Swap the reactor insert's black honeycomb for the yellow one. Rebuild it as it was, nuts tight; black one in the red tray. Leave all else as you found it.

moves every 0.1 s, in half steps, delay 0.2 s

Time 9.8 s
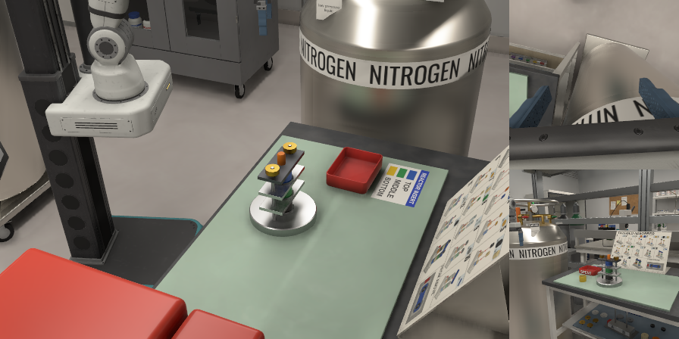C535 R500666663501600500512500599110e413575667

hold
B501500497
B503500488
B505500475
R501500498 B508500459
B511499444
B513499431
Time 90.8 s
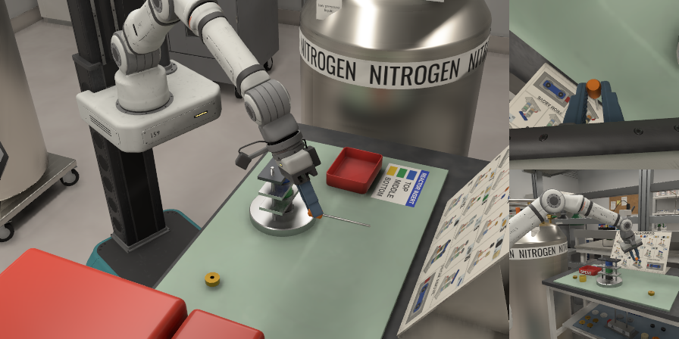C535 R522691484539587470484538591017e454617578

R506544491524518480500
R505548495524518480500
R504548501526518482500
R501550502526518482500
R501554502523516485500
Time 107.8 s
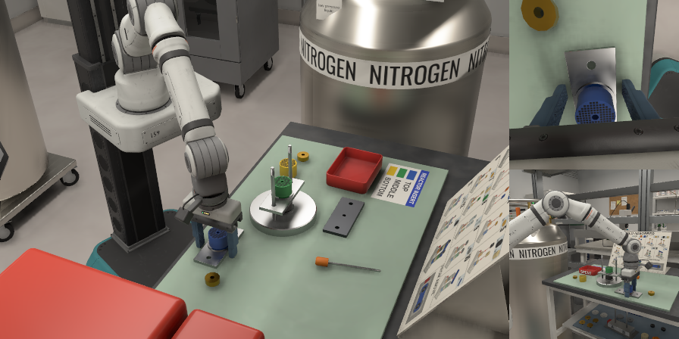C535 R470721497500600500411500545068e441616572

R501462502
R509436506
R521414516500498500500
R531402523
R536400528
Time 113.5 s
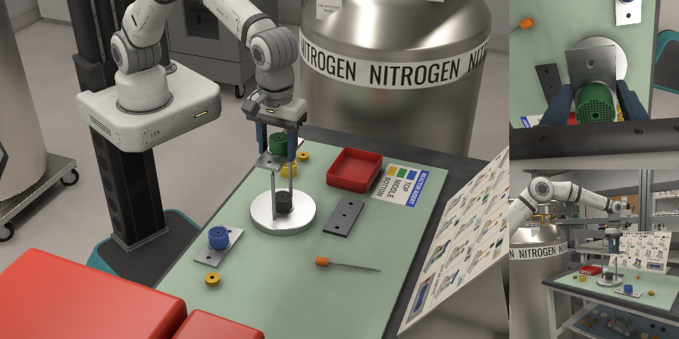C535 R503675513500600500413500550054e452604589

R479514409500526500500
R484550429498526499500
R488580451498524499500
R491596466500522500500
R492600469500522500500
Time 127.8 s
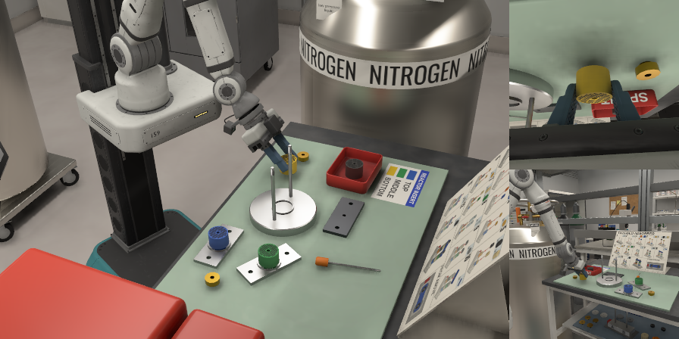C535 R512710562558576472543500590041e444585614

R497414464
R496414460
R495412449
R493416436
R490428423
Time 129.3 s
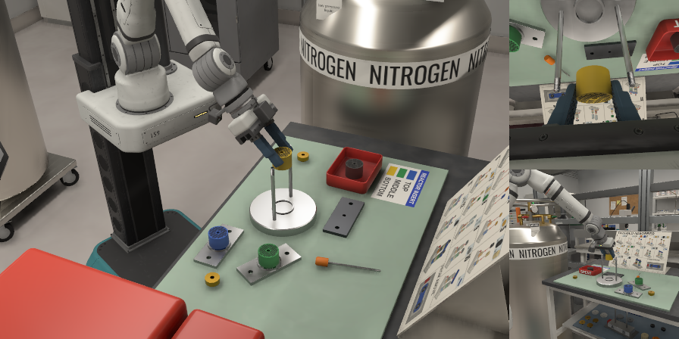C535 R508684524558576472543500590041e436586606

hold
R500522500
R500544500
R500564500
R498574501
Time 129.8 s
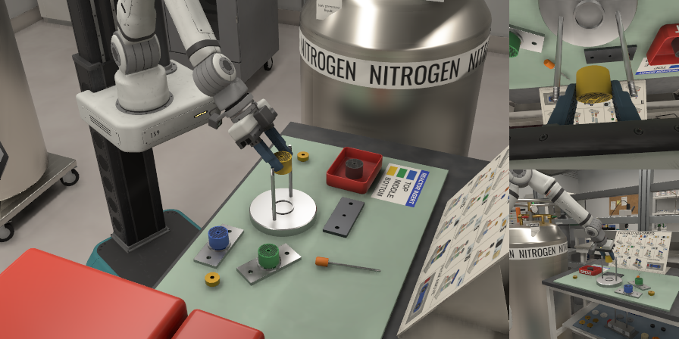C535 R508688524558576472543500590041e437587604

R498580501
R500578500
R500562500
R499542502
R498522501
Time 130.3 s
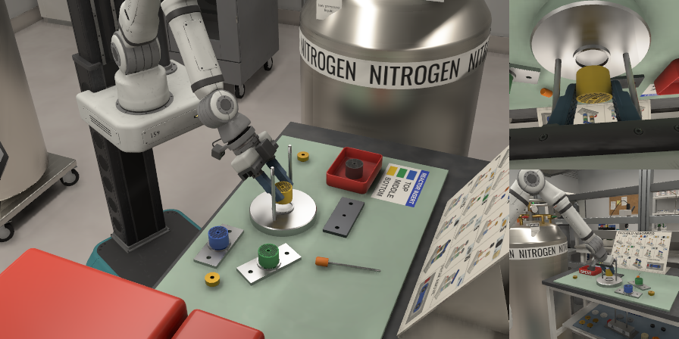C535 R508708524558576472543500590041e443595594

hold
hold
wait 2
R500500500
R500502500500500500512
hold
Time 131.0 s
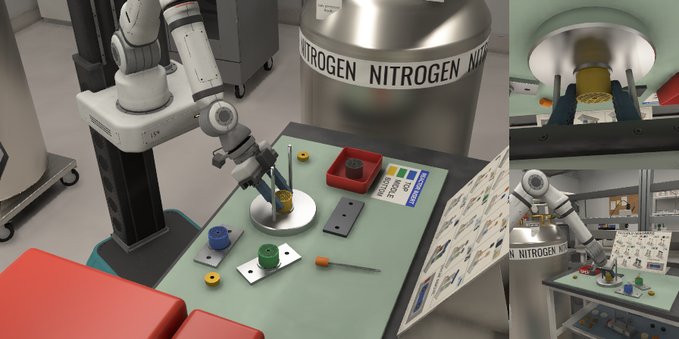C535 R507711524558576472543500590041e444596593

R500502500
hold
R498496501
R488480507
R474460514499498502500
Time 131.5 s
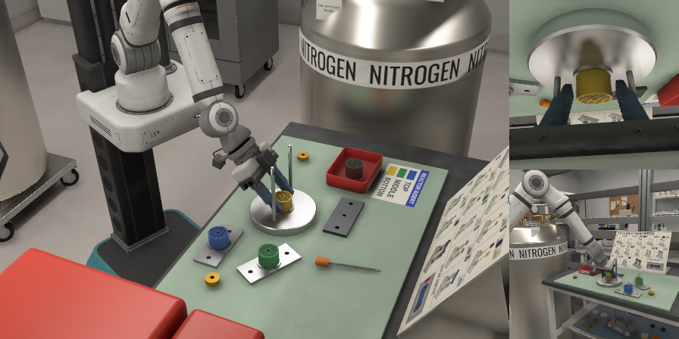C535 R507712524558576472543500590053e444597593

R467434516498494508500
R467414516496488514500
R478406513495480519500
R488408507494476523500
R493422496493474525500
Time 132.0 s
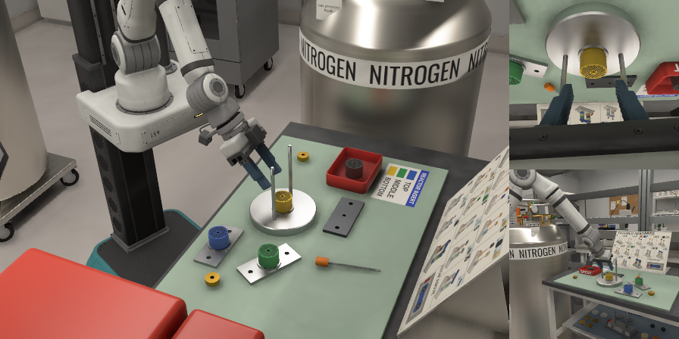C535 R500693528553581475534506594053e436586605

R494436490495474528515
R493456479495474528500
R494474467495472526500
R496500455498472524500
R496520445500472523500
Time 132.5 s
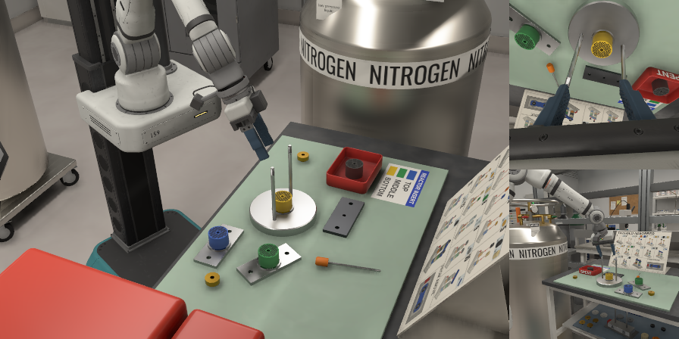C535 R498678524538591482508517598068e435585607

R496538439500470523500
R496548432500470523500
R496552431501470521500
R497552429501470521500
R497552429503470519500
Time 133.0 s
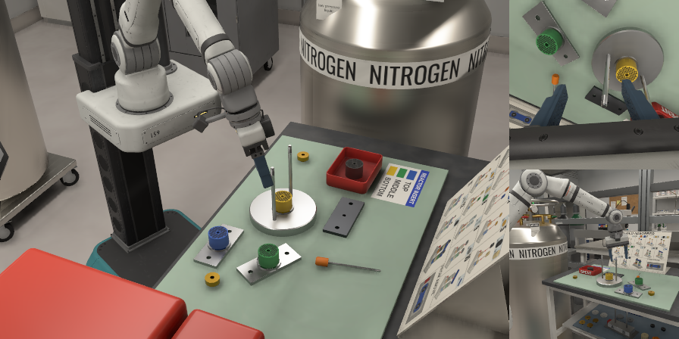C535 R497687507521597491477514596068e444599589

R497552429503470519500
R496552431503472519500
R497546435504474518500
R498536448505478514500
R497526464504484509500
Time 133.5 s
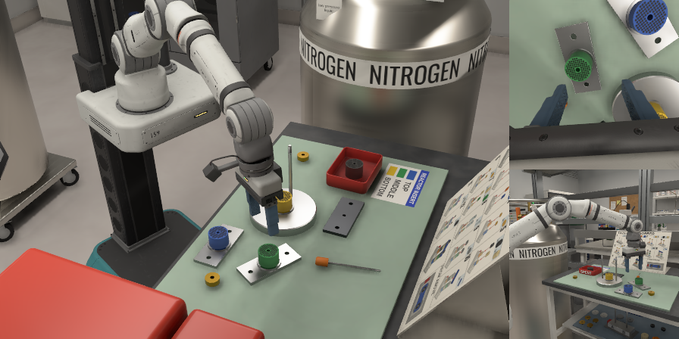C535 R496701488504600498450504586068e452627570

R498512483
hold
R500496500
hold
hold
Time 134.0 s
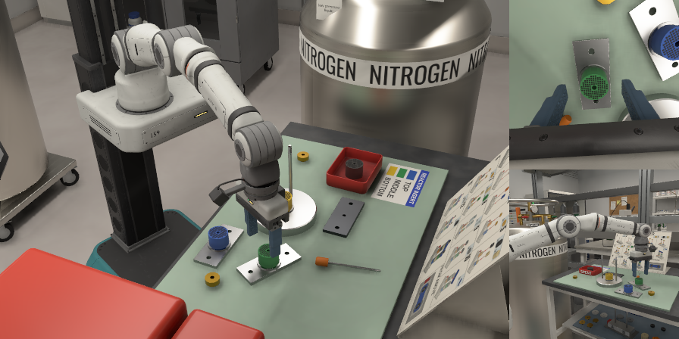C535 R495705483500600500444500583068e454638566

hold
R500518500
R501540498
R501556498500502500500
R500558500
R499548502
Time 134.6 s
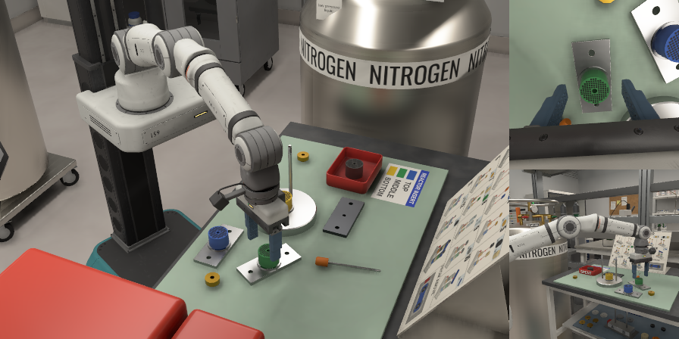C535 R495710483500600500444500583068e454641565

R500532500
R500518500
hold
hold
R499498502500500500473
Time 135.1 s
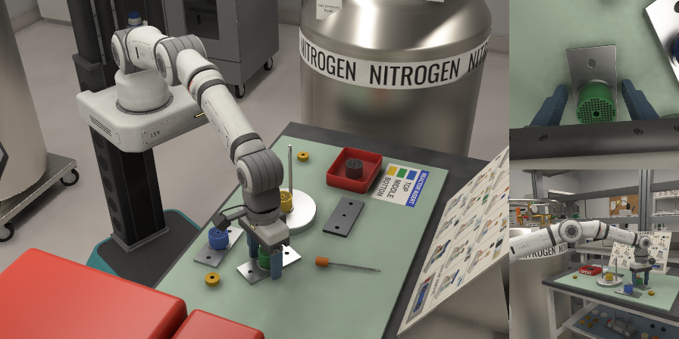C535 R495720483500600500445500583068e455643564

hold
R500500500
hold
hold
hold
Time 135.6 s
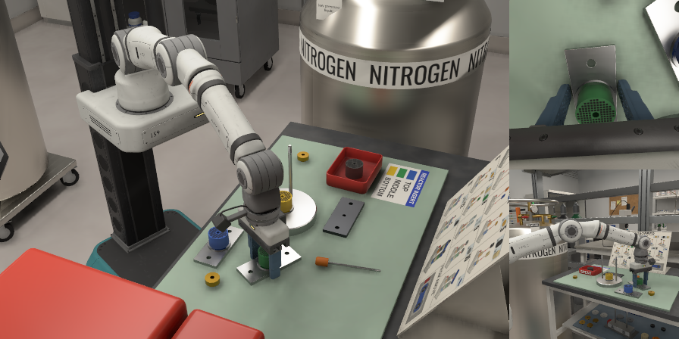C535 R495720483500600500445500583055e455643564

hold
hold
R500478500
R501456504500498500500
R503428513500492500500
R504410522500486500500
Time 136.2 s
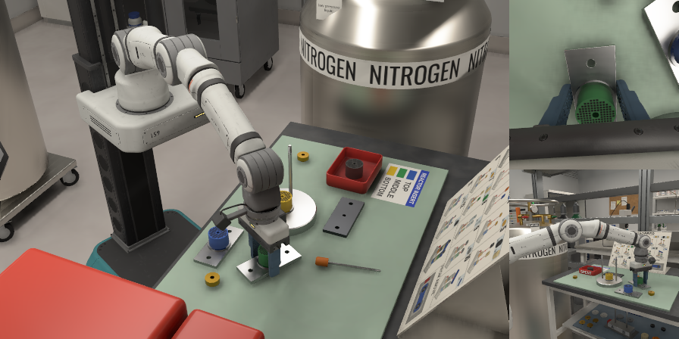C535 R495718483500600500444500583054e455643564

R505402526500482500500
R505402528500480500500
R506402531500480500500
R508404533501478498500
R511412544501476498500
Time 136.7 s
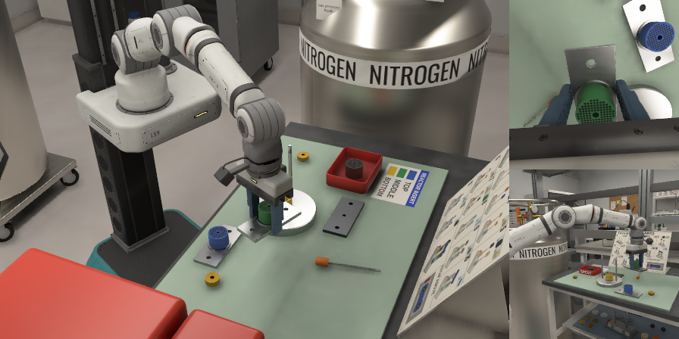C535 R497694489500600500433500574054e454629570

R513422558500476500500
R517446575500476500500
R519472588502474501500
R519496590502476501500
R519510584500480500500
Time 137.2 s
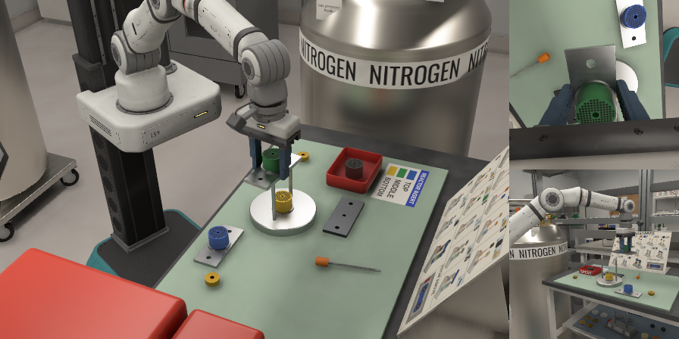C535 R501675507500600500416500555054e452607585

R513514566500486500500
R511510544500490500500
R504504522
hold
hold
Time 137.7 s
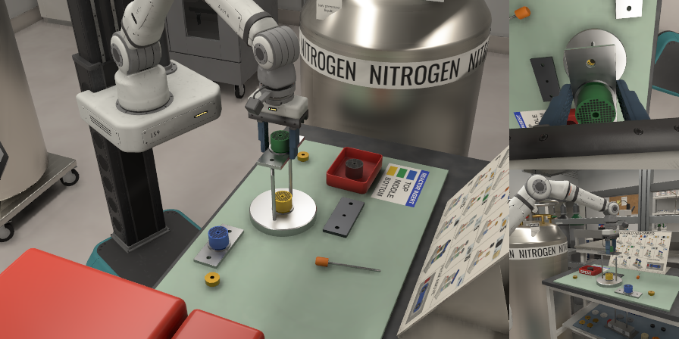C535 R505678522500600499410500544054e452598596

hold
R500506500
R500514500
R500516500
R500514500
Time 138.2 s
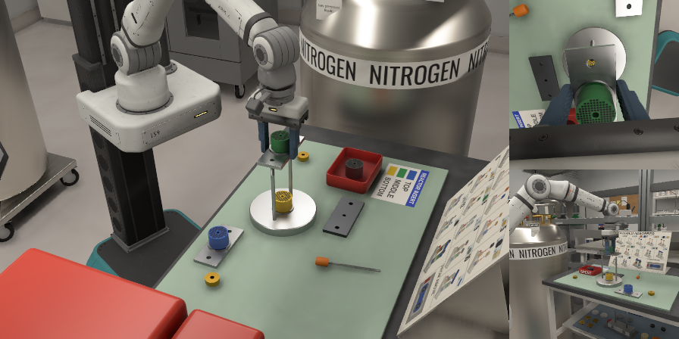C535 R505679522500600500410500544054e452599595

hold
hold
hold
hold
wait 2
R498496499
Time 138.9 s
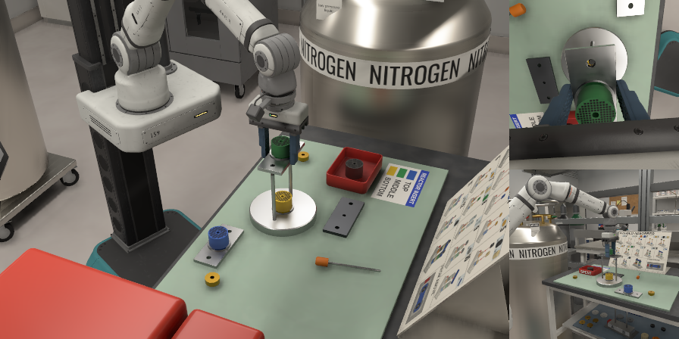C535 R505681522500600500410500544054e452599595

hold
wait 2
R499508502
R499516502
R500520500
R500516500
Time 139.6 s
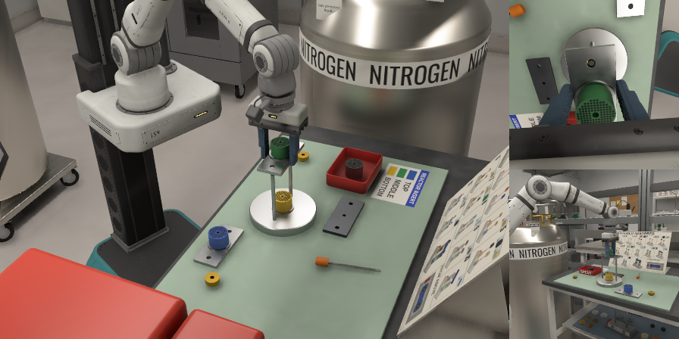C535 R505683522500600499410500544054e452599594

R499508502
R499502502
hold
hold
R500518500
R500538500
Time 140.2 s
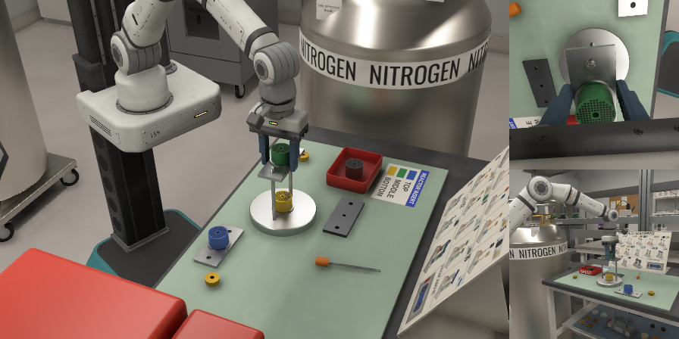C535 R505686522500600500410500544054e453600594

R498552499
R498556501
R499558502
R499556502
R500544500
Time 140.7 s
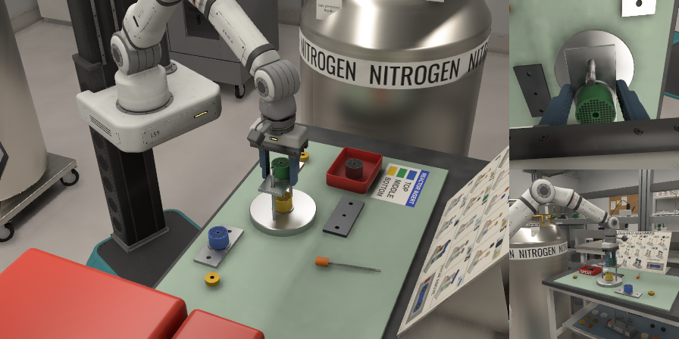C535 R505698522500600500410500544054e455604591

R499528502
R499512502
hold
R498498499
hold
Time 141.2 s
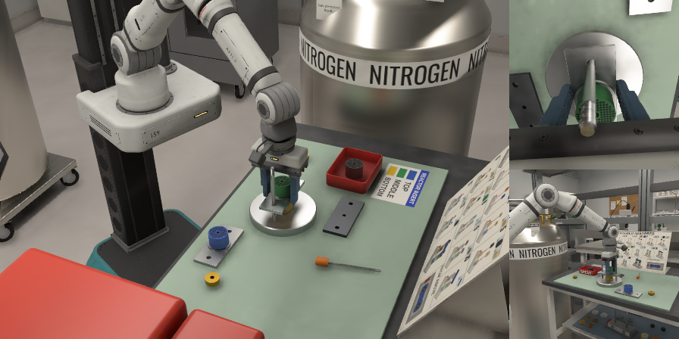C535 R505707522500600500410500544054e456606589

hold
hold
R500500500500500500514
hold
hold
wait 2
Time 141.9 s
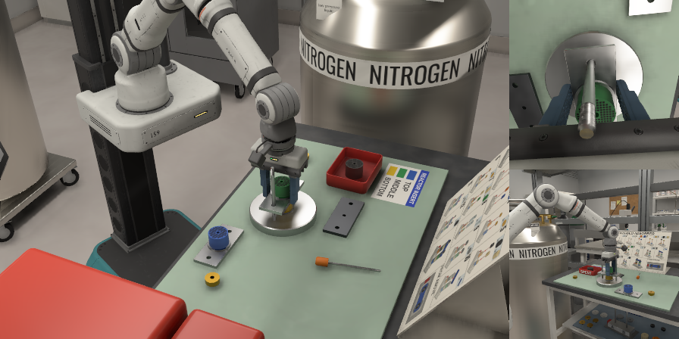C535 R505707522500600500410500544055e456607589

R499498502
R500486500
R498464499
R491440495
R483418487
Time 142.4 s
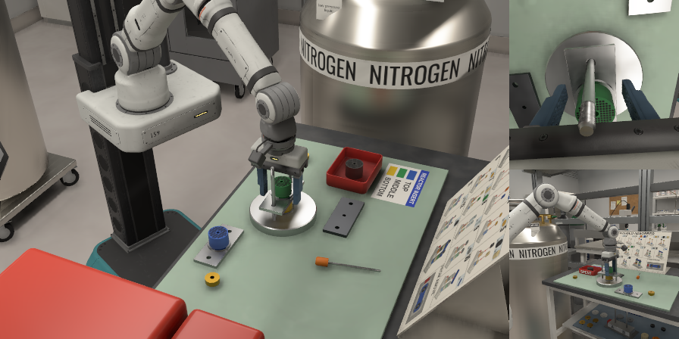C535 R505705522500600500410500544068e455605590

R474406481
R469404475
R457414468
R443434458
R437474452
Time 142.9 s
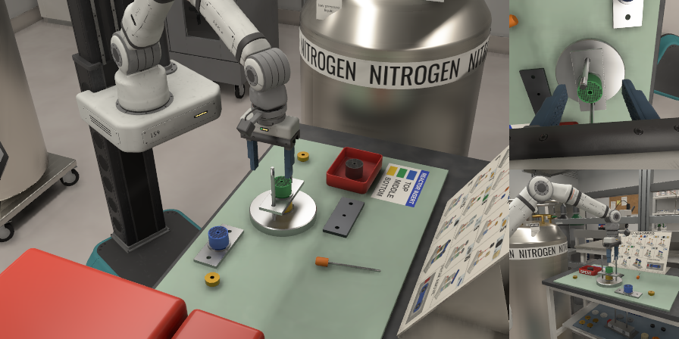C535 R498682518500600499410500544068e449599592

R437528452502498501500
R442568455
R445582460
R448582463498500499500
R451580466
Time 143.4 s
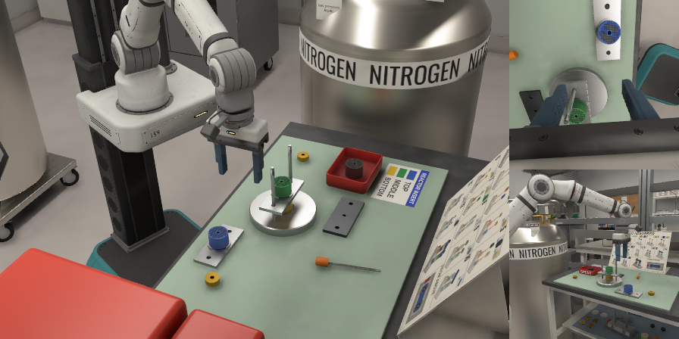C535 R483684507500600501410500543068e443602586

R458570470
R469552477
R481530486
hold
R498502499
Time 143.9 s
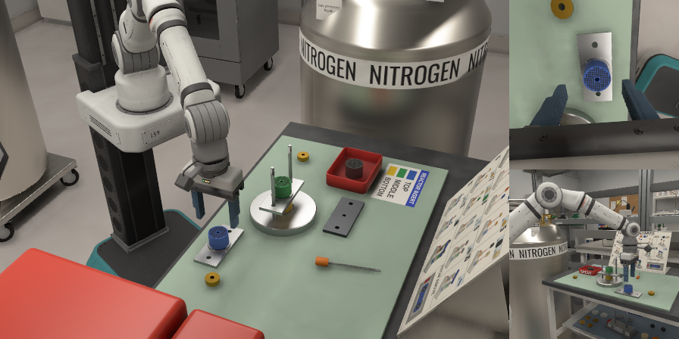C535 R471703498500600500410500543068e440609578

hold
hold
hold
R499518502
R500540500500502500500
R500556500
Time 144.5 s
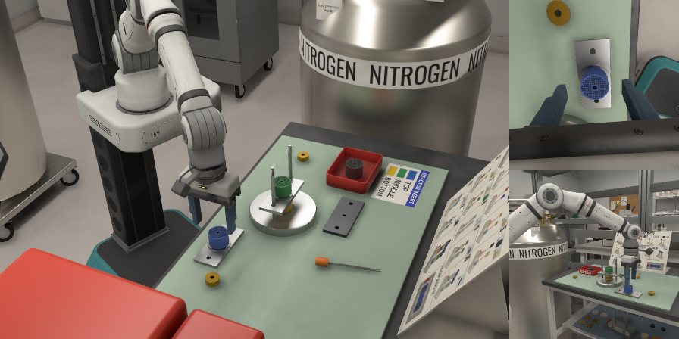C535 R470705497500600500410500543068e440610576

R500558500
R499548502
R500532500
R500516500
R500506500
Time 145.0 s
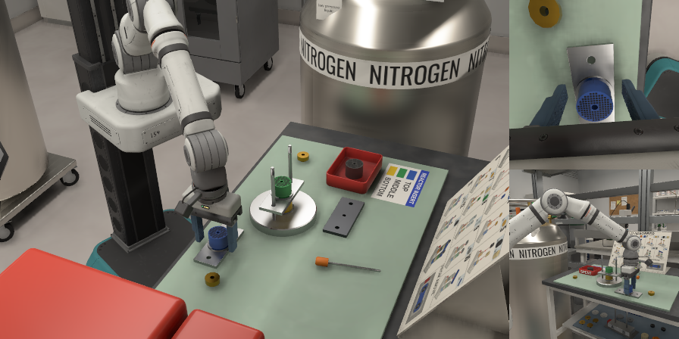C535 R470718497500600500410500544068e441615573

hold
R500500500500500500472
hold
hold
hold
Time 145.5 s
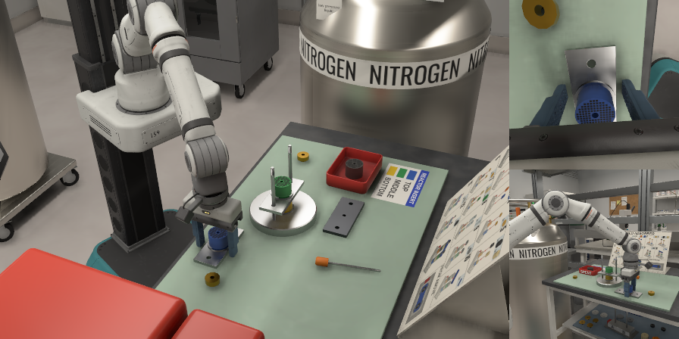C535 R470720497500600500410500544060e441616572

hold
hold
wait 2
R501478502
R503454503
R510430509
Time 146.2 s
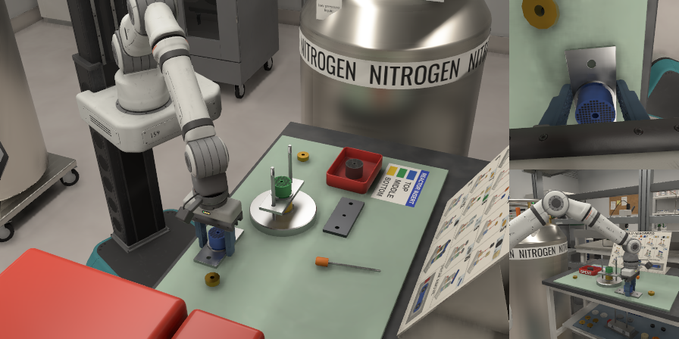C535 R470720497500600500410500544054e441616572

R519416515
R526408519
R528406520
R528406520
R531408523
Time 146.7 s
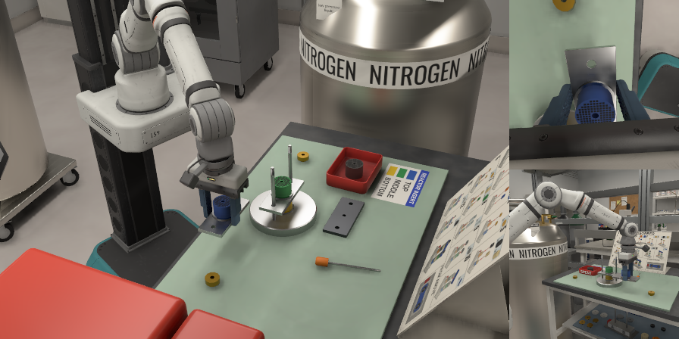C535 R475700501500600500410500544054e441608579

R538416529
R548428536
R562454546
R572480555
R574496555
